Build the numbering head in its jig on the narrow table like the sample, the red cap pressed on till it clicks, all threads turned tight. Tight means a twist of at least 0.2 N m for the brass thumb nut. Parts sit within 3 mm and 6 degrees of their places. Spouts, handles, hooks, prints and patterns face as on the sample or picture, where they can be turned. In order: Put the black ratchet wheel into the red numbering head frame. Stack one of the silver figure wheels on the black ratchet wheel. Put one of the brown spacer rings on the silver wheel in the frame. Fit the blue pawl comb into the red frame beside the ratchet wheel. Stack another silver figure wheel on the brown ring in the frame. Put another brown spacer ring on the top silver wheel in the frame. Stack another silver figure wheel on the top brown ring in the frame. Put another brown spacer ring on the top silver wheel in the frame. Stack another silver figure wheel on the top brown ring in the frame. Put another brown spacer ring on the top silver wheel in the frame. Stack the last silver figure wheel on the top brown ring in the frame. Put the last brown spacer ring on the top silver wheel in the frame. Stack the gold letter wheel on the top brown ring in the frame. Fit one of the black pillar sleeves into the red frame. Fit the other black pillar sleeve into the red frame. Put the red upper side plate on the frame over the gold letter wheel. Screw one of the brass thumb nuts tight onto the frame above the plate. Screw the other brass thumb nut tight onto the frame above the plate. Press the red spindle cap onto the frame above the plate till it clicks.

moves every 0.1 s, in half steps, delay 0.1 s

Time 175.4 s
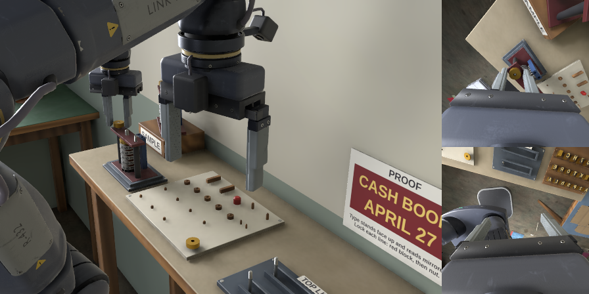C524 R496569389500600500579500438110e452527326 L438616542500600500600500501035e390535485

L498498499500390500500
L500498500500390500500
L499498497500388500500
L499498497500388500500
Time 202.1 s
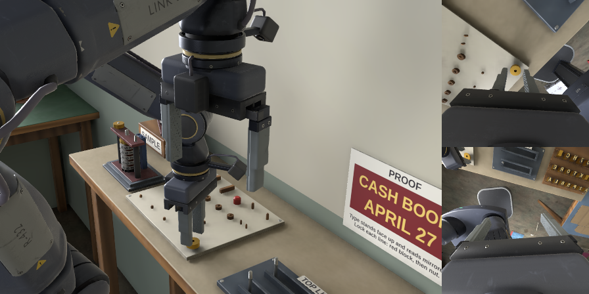C524 R496570389500600500579500438110e452527326 L486637455500600500457500410035e419538466

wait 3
L496508498
L496516498
L498516499
L499510502500502500500
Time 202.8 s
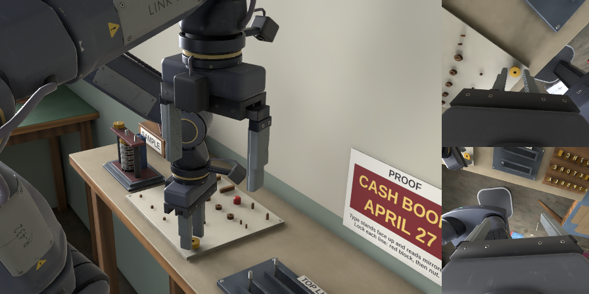C524 R496570389500600500579500438110e452527326 L486639455500600500457500410035e420539466

L497506501
hold
hold
L498498499
L498498499500500500466
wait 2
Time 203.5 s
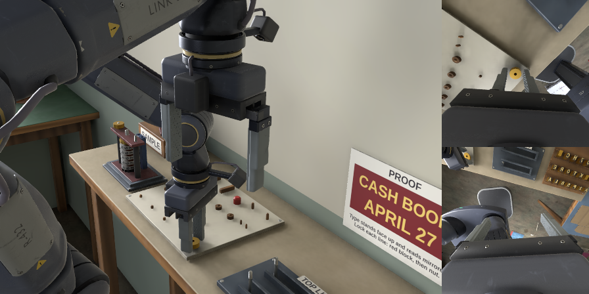C524 R496570389500600500579500438110e452527326 L486640455500600500456500410035e421540466

hold
hold
hold
hold
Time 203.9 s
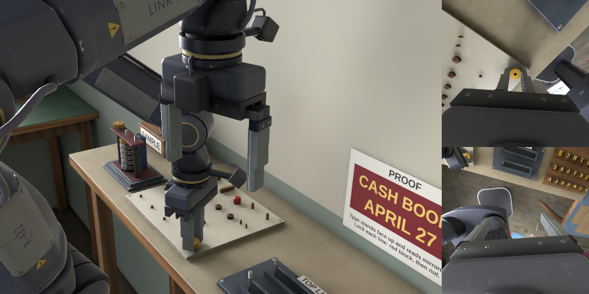C524 R496570389500600500579500438110e452527326 L486640455500600500456500410024e421540466

hold
hold
hold
L496498500
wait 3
L497490503500496500500
L494482508500492500500
L487476521500484500500
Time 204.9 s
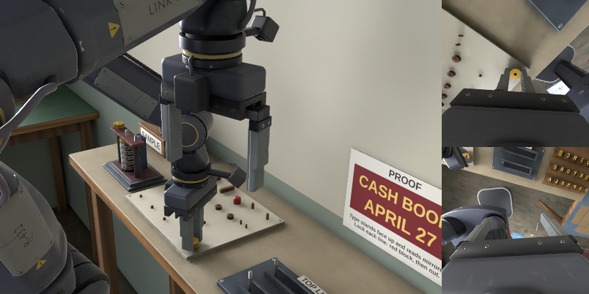C524 R497570389500600500579500438110e452527326 L486639456499600500458500409024e420539466

L480476533500476500500
L475474540500468500500
L474472543500464500500
L474472543500464500500
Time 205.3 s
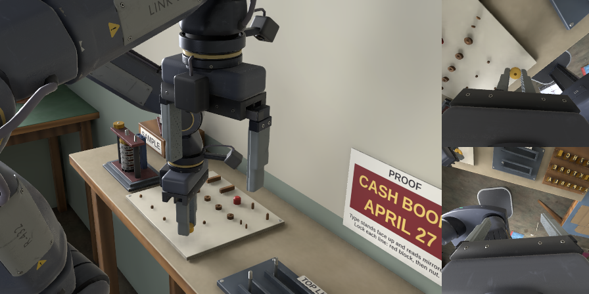C524 R496570389500600500579500438110e452527326 L482634463499600500476500403024e414535468

L475472546500464500500
L475470544500466500500
L475470546500464500500
L474472543500466500500
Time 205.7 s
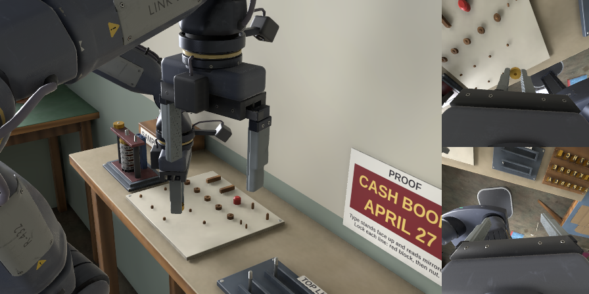C524 R496570389500600500579500438110e452527326 L477628473499600500502500400024e408532469

L475470546500464500500
L475470546500464500500
L475470546500464500500
L473472545502464501500
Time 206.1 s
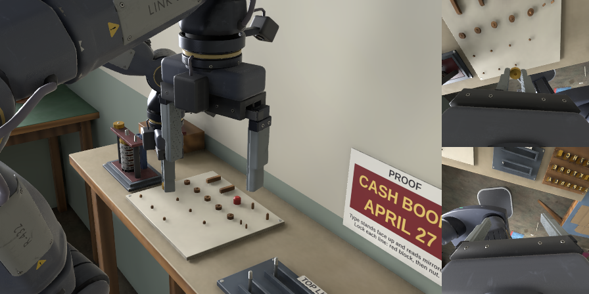C524 R496570389500600500579500438110e452527326 L472622483500600499529499404024e402529470

L473472545502464501500
L475474544500466500500
L474476548500464500500
L471482549500464500500
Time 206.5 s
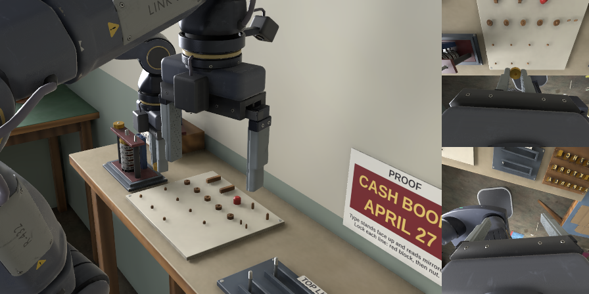C524 R496570389500600500579500438110e452527326 L467617492499600500553500415024e398528470

L471484549500464500500
L471486549500464500500
L473486550500464500500
L474486548500466500500
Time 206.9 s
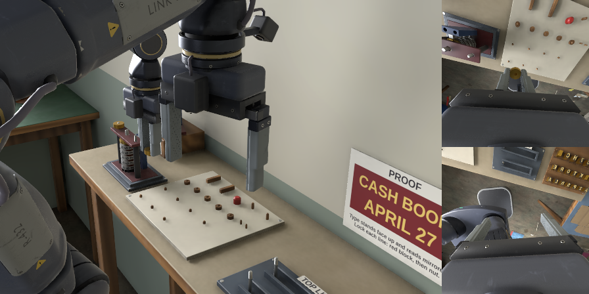C524 R496569389500600500579500438110e452527326 L462614502499600499571500430024e396527471

L471486549500466500500
L471486551502464501500
L472484547502466501500
L474486543500468500500
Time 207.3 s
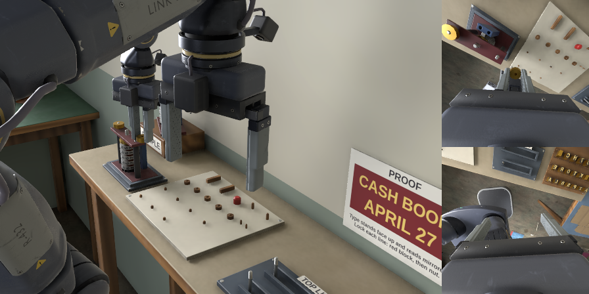C524 R496569389500600500579500438110e452527326 L455611514499600499589500454024e394528473

L477488540500472500500
L483496530500480500500
L489502517500486500500
L493508506
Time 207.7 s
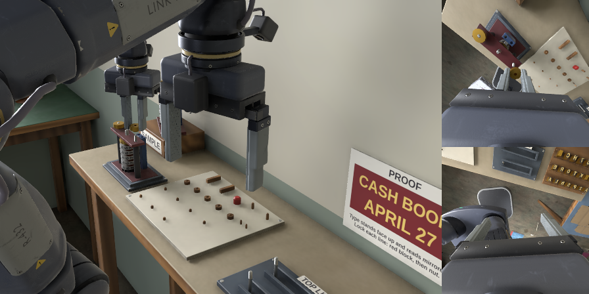C524 R496569389500600500579500438110e452527326 L451609522499600499596500471024e393529475

L497510501
hold
hold
hold
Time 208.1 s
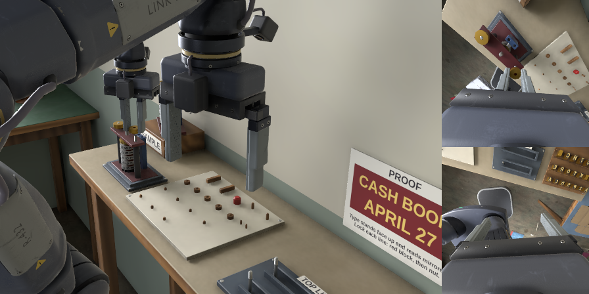C524 R496569389500600500579500438110e452527326 L451611522499600499596500473024e394529475

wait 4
L498504499
L500510500
L500514500
L498514499
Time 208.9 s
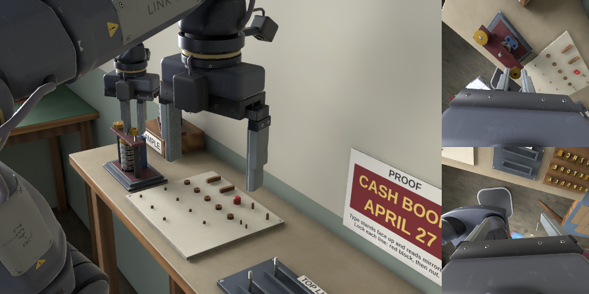C524 R496569389500600500579500438110e452527326 L451613522499600499596500472024e394530476

L498514499
L498510499
hold
hold
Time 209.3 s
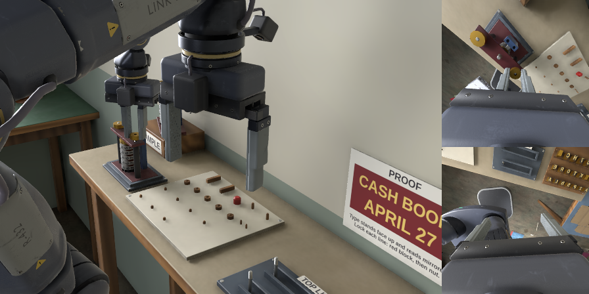C524 R496569389500600500579500438110e452527326 L451615522499600499596500472024e395530476

L498502499501544498500
L498502499501590498500
L498502499500608500500
L498502499498612499500
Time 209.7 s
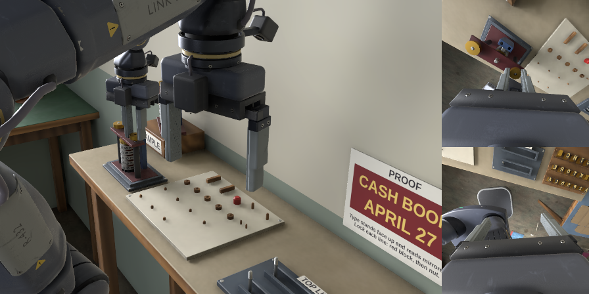C524 R496569389500600500579500438110e452527326 L451615522499600499577500436024e392531479

L498502499498612499500
L498502499498612499500
L498502499499610497500
L498502499501610498500
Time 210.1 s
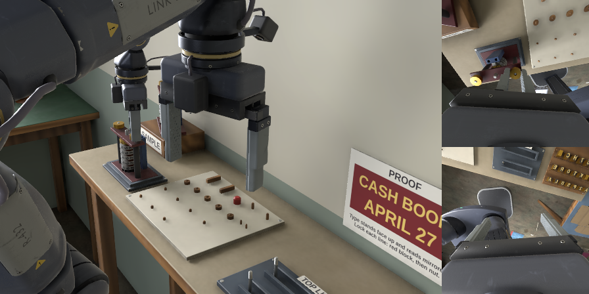C524 R496569389500600500579500438110e452527326 L451615522499600499506499400024e389532482

L498502499500612500500
L498502499500610500500
L498502499499610497500
L498502499498610499500
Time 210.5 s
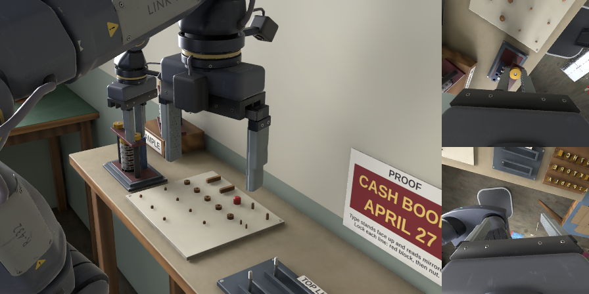C524 R496569389500600500579500438110e452527326 L451615522499600500432499427024e386534486

L498502499500612500500
L498502499501612498500
L498502499499614497500
L498502499500612500500
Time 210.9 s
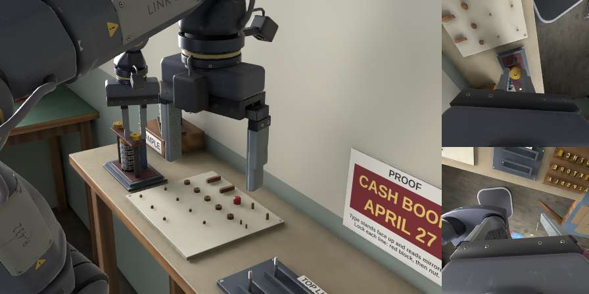C524 R496569389500600500579500438110e452527326 L451615522500600500400500498024e383537490

L498502499500614500500
L499502497499606497500
L499502497499566497500
L499502497500526500500
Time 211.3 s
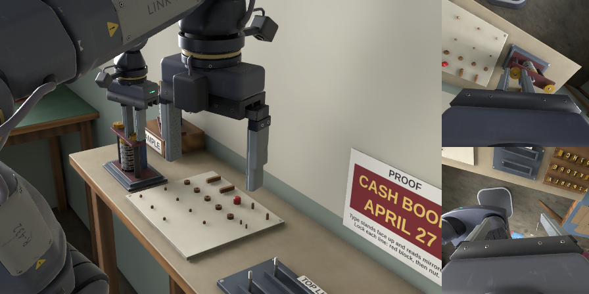C524 R496569389500600500579500438110e452527326 L451615522500600500427500568024e381539493

hold
hold
L498498499
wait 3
L499498497500500500511
hold
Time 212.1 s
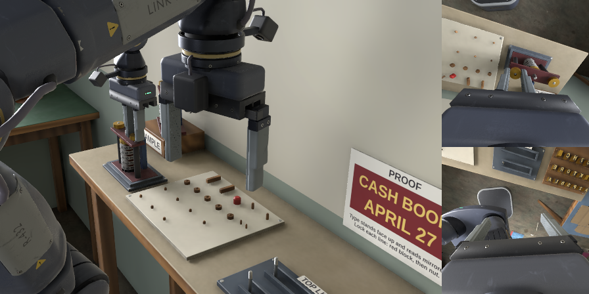C524 R496569389500600500579500438110e452527326 L451615522500600500430500572024e381539493

hold
hold
L498498499500496500500
L498500499500462500500
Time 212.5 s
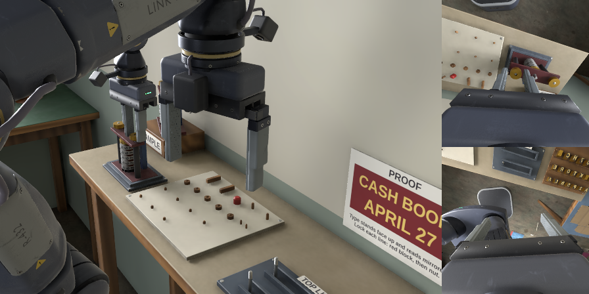C524 R496569389500600500579500438110e452527326 L451615522500600500430500572035e381539493

L498502499500420500500
L498502499500394500500
L500500500500390500500
L501498498502388501500
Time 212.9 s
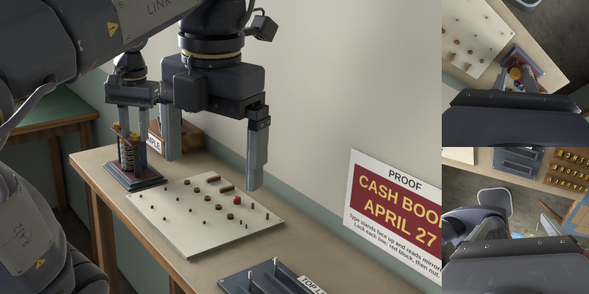C524 R496569389500600500579500438110e452527326 L451616522500600499401500511035e383537490

L498498499502388501500
L496498498500388500500
L498498499500388500500
L498498499500388500500
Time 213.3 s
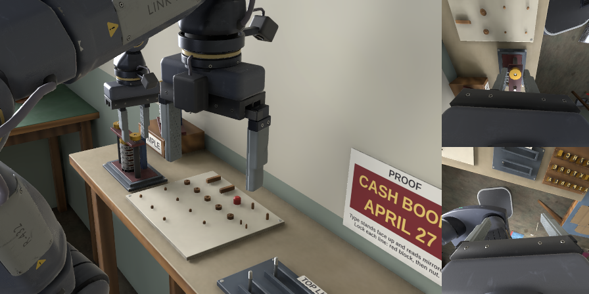C524 R496569389500600500579500438110e452527326 L451616522500600500425500434035e386534486

L498498499500388500500
L499500497499390502500
L499500497499390502500
L498500499500388500500
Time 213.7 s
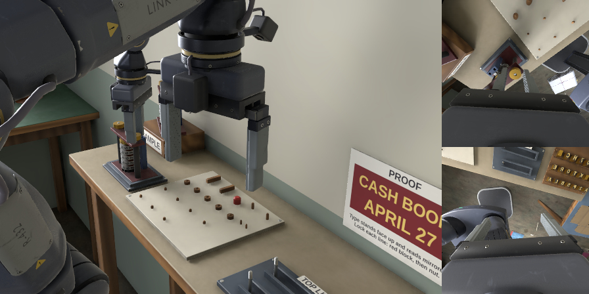C524 R496569389500600500579500438110e452527326 L451616522499600499497499400035e389532482

L498498499502388501500
L498498499501390503500
L499498497500390500500
L499498497500390500500
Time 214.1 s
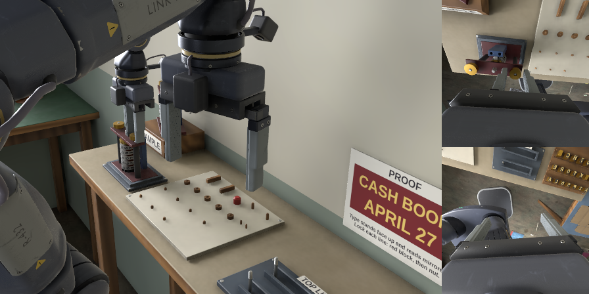C524 R496569389500600500579500438110e452527326 L451616522499600499571500430035e393531478

L498498499500388500500
L498500499500388500500
L498500499500390500500
L498498499500388500500
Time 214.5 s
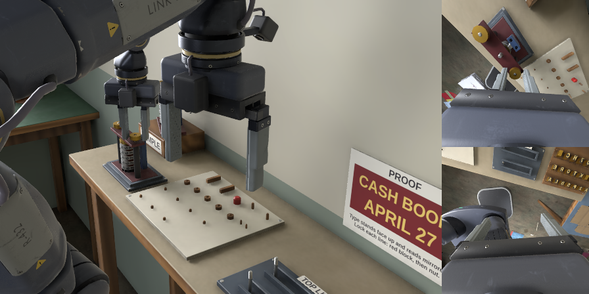C524 R496569389500600500579500438110e452527326 L451616522500600499600500503035e396530474

L498498499502386501500
L498498499501386503500
L498500499500388500500
L498500499500388500500
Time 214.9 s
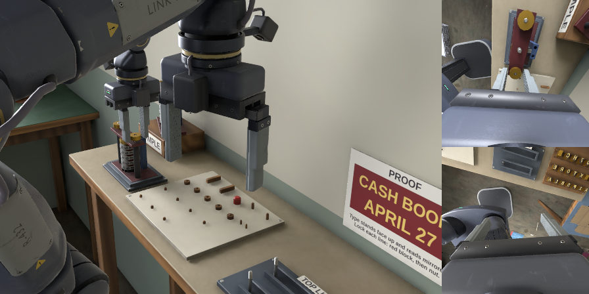C524 R496569389500600500579500438110e452527326 L451616522500600499565501576035e401529470

L496498498500388500500
L498498499500390500500
L498498499500394500500
L498498499502426501500
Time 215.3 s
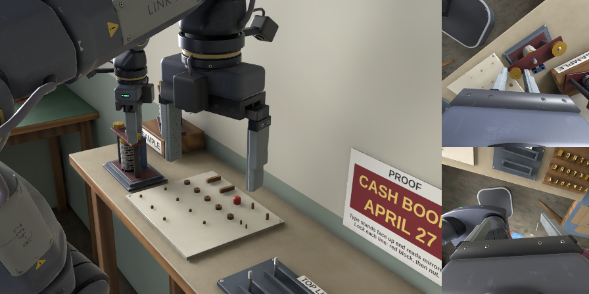C524 R496569389500600500579500438110e452527326 L451616522500600499489501599035e406529465

L498498499502470501500
L498500499500494500500
hold
L498500499500500500466
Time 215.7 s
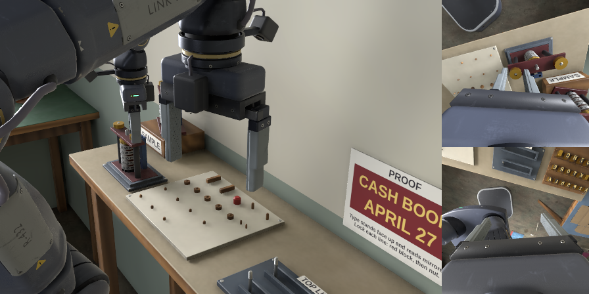C524 R496569389500600500579500438110e452527326 L451616522500600499475501597035e407529465

hold
hold
L498498499
hold
hold
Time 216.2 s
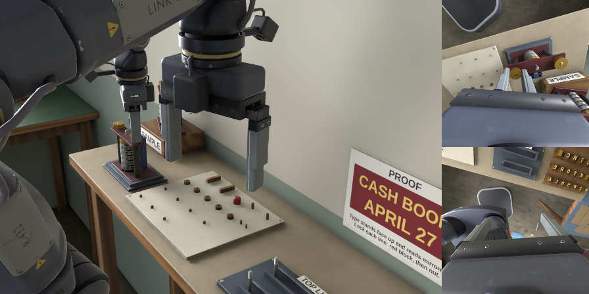C524 R496569389500600500579500438110e452527326 L451616522500600500475500597025e407529464

L498498499500504500500
L498498499500538500500
L498498499498580499500
L498498499498606499500
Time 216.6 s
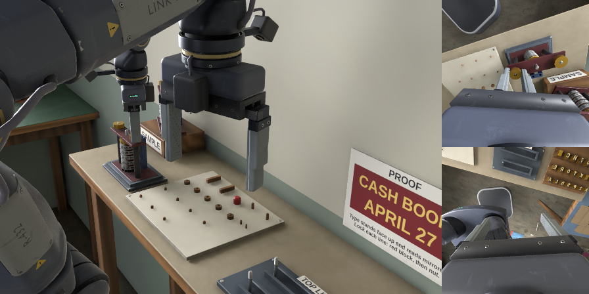C524 R496569389500600500579500438110e452527326 L451616522500600500495500600025e405529466

L498498499499610497500
L498498499499610497500
L498498499501612498500
L498498499500612500500
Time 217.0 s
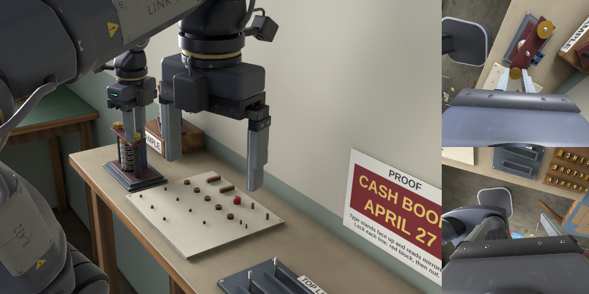C524 R496569389500600500579500438110e452527326 L451616522500600499568501573025e400529471

L498498499500612500500
L498498499498612499500
L498498499498612499500
L498498499499612497500
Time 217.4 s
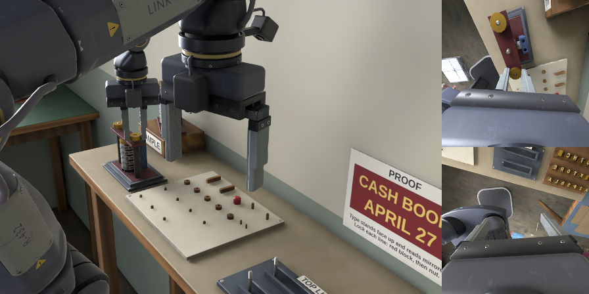C524 R496569389500600500579500438110e452527326 L451616522499600499600501499025e396530475

L498498499501610498500
L498498499501612498500
L499498497500612500500
L499498497500610500500
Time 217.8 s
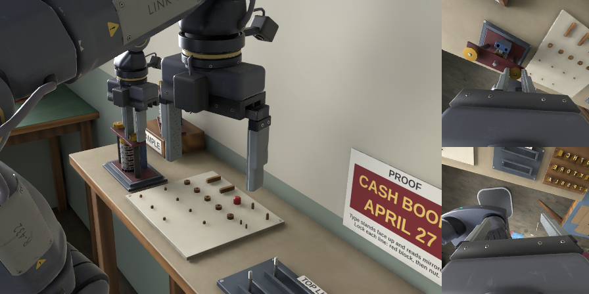C524 R496569389500600500579500438110e452527326 L451616522499600499567500426025e392531479

L498500499498610499500
L498500499498610499500
L498500499499610497500
L498500499499610497500
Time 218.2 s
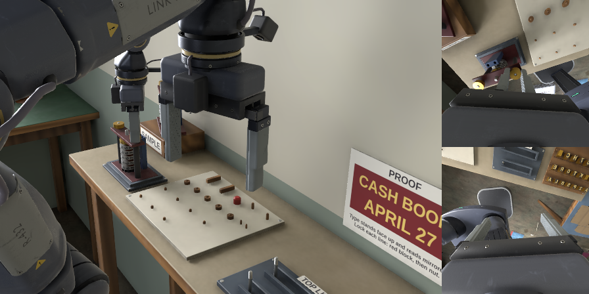C524 R496569389500600500579500438110e452527326 L451616522499600500492500400024e388533483

L498500499500612500500
L498500499500612500500
L498500499498610499500
L498500499498614499500
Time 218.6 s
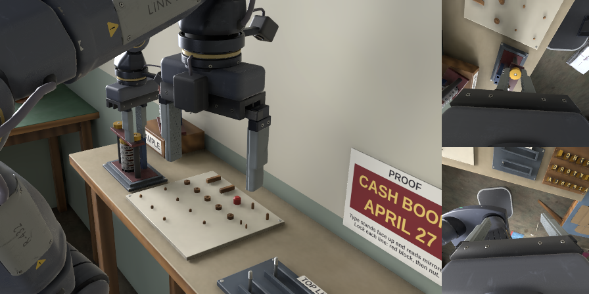C524 R496569389500600500579500438110e452527326 L451616522499600500422499437024e385535487

L498500499501614498500
L499500497501612498500
L499500497499612497500
L499500497498610499500
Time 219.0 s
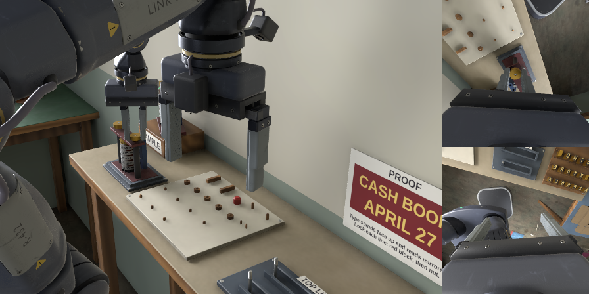C524 R496569389500600500579500438110e452527326 L451616522500600500401500515024e383538490

L499500497498608499500
L499500497499574497500
L498500499501530498500
hold
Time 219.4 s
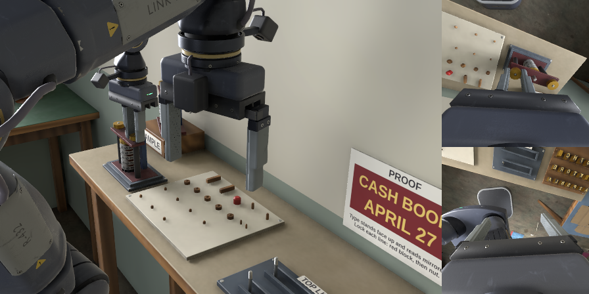C524 R496569389500600500579500438110e452527326 L451616522500600500430500571024e381540493

hold
L498500499500500500511
hold
hold
hold
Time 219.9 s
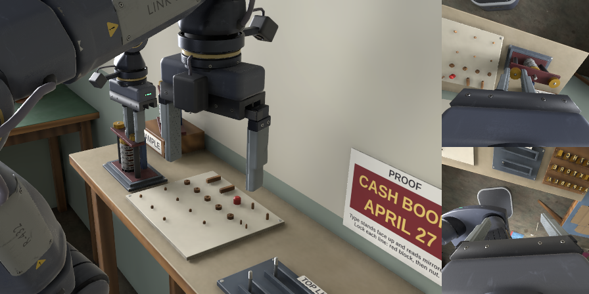C524 R496569389500600500579500438110e452527326 L451616522500600500431500572031e381540493

hold
hold
L499498497500482500500
L499498497500440500500
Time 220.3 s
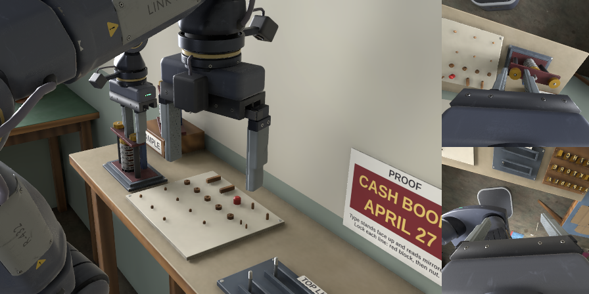C524 R496569389500600500579500438110e452527326 L451616522500600500427500568035e381539493

L501498498500406500500
L500498500500390500500
L498498499500388500500
L498498499500388500500
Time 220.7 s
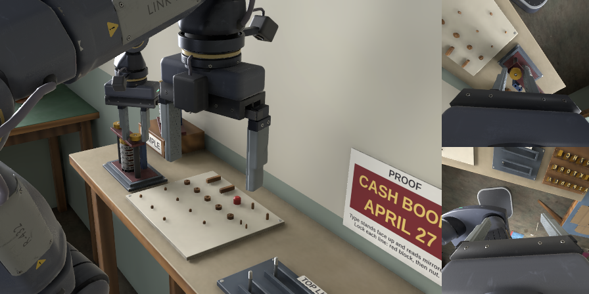C524 R496569389500600500579500438110e452527326 L451616522500600500400500500035e383537489

L499498497500390500500
L498498499502386501500
L498498499501388503500
L499498497499390502500
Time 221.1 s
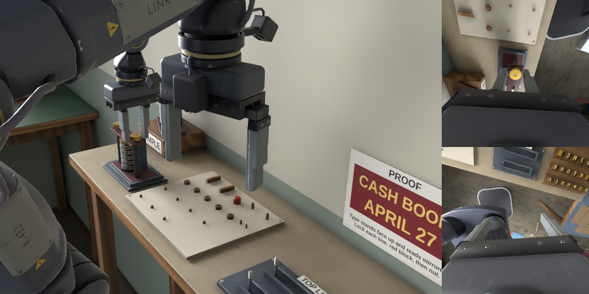C524 R496569389500600500579500438110e452527326 L451616522500600500425500434035e386535486

L498498499500390500500
L498498499500392500500
L499500497500390500500
L499500497500388500500
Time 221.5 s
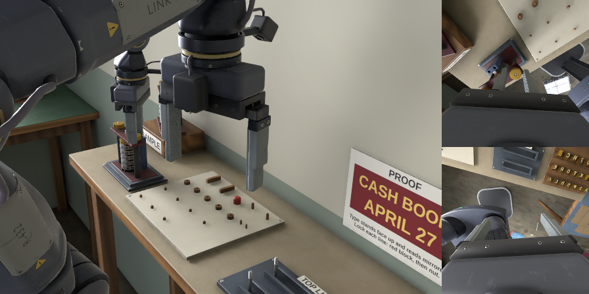C524 R496569389500600500579500438110e452527326 L451616522500600499508499400035e390532482

L496498498499390502500
L498498499499390502500
L498500499502390501500
L498500499502388501500
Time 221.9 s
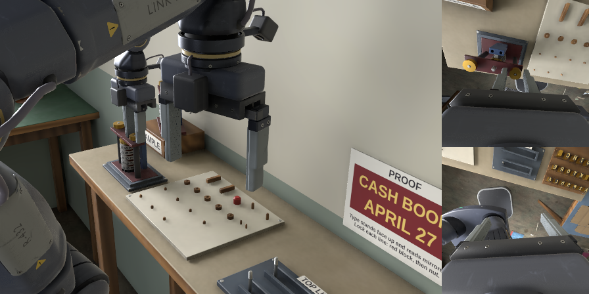C524 R496569389500600500579500438110e452527326 L451616522499600499578500437035e393531478

L498498499500388500500
L498498499500390500500
L498498499500388500500
L499498497500388500500
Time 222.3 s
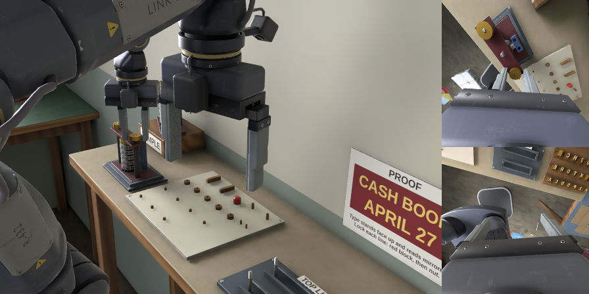C524 R496569389500600500579500438110e452527326 L451616522500600499599500514035e397529474

L499498497500386500500
L498500499499390502500
L498500499501392503500
L498498499502388501500
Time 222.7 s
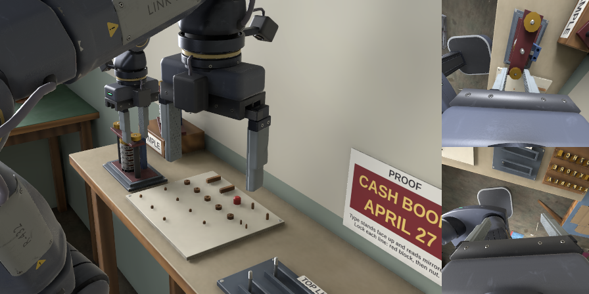C524 R496569389500600500579500438110e452527326 L451616522500600499556501583035e402529469

L498498499500390500500
L498498499500388500500
L498498499502406501500
L498498499502446501500
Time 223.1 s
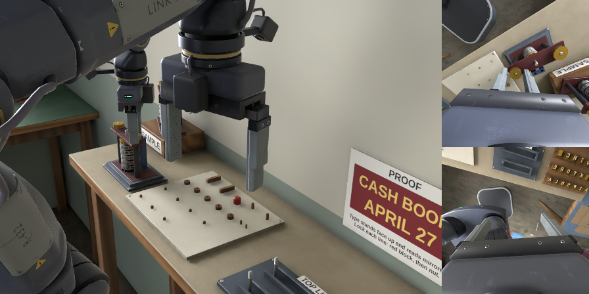C524 R496569389500600500579500438110e452527326 L451616522500600499482501598035e406529465

L498500499
hold
hold
L498498499500500500466
hold
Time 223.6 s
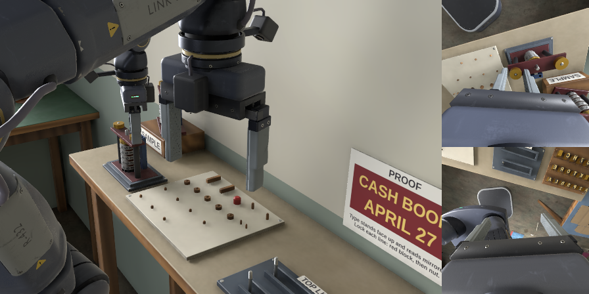C524 R496569389500600500579500438110e452527326 L451616522500600500475500597035e407529464

hold
hold
hold
hold
L498498499498518499500
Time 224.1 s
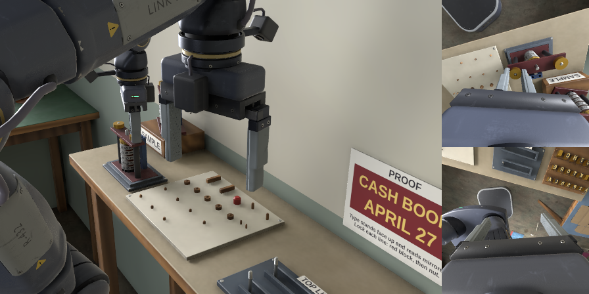C524 R496569389500600500579500438110e452527326 L451616522500600500475500597025e407529464

L498500499498560499500
L498500499501594498500
L498500499501608498500
L498500499498612499500
